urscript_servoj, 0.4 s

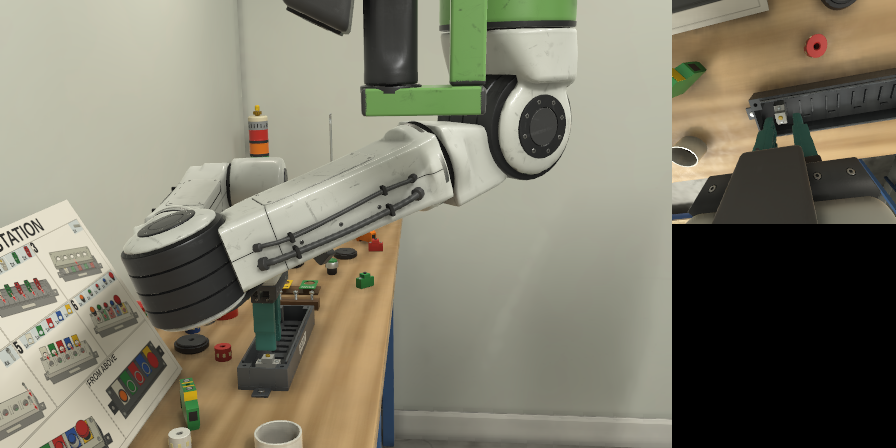R joints -37 73 95 121 -73 -95 -85, 640 -148 62, 0 0 -100, 2 -100 0, 26. Torso joints 381. Base. Camera 411 796 459, 13 -96 -23, -99 -13 -3
servoj([-0.6463, 1.2681, 1.6519, 2.1162, -1.2692, -1.6564, -1.4871])
rq_move(185)
set_torso([0.381])
set_base([0.000, 0.000, 0.0000])

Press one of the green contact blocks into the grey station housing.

servoj([-0.3773, 1.3204, 1.5523, 2.0561, -1.3541, -1.7013, -1.8407])
rq_move(177)
set_torso([0.382])
set_base([0.000, 0.000, -0.0001])
